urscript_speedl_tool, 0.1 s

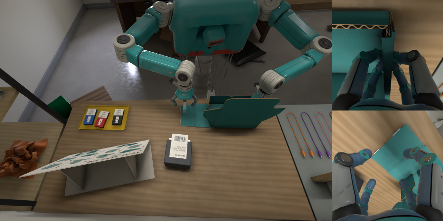R 41 699 459, -1 100 -8, 100 0 -4, 70, tips 0 -42 123, 42 0 123, 0 41 123, -41 0 123. L 409 770 449, 0 99 -11, 74 7 67, 10, tips 0 12 122, 12 0 122, 0 -12 123, -12 0 122. Base. Camera 810, -6 85 52, 100 7 0

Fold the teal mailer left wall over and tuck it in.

speedl(in_tool([0.000, 0.000, 0.000, 0.00, 0.00, 0.00]), a=5) # right
rq_move(113) # right
set_thumb([0.000, 0.000, 0.000]) # right
set_index([0.000, 0.000, 0.000]) # right
set_middle([0.000, 0.000, 0.000]) # right
set_ring([0.000, 0.000, 0.000]) # right
speedl(in_tool([0.084, -0.085, -0.004, 0.00, 0.00, 0.00]), a=5) # left
rq_move(255) # left
set_thumb([0.000, 0.000, 0.000]) # left
set_index([0.000, 0.000, 0.000]) # left
set_middle([0.000, 0.000, 0.000]) # left
set_ring([0.000, 0.000, 0.000]) # left
set_base([0.000, 0.000, 0.00])
